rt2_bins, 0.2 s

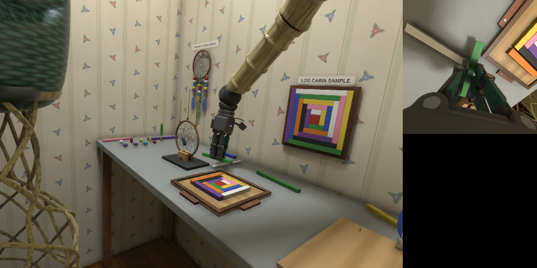R 648 -241 62, -13 6 -99, -99 -2 13, 15. Camera -91 -620 289, 83 52 -18, 54 -84 8

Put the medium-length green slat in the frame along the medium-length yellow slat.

0 103 90 125 124 142 93 255
